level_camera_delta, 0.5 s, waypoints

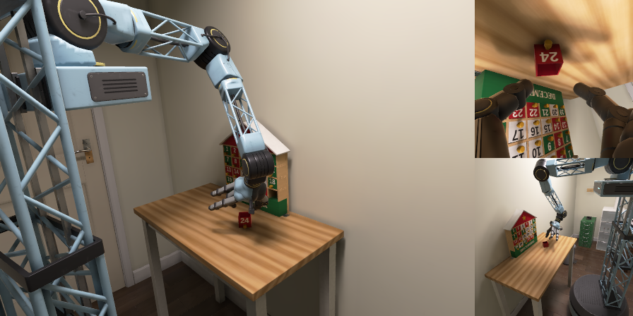R -5 458 1043, -18 75 63, -98 -19 -5, 60, tips 0 -43 176, 30 125 157, 0 40 178, -30 122 159. Camera 562, -2 25 97, 100 7 0

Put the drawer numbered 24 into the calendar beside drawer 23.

R499537520500500500499t500500500m500501500r500503497
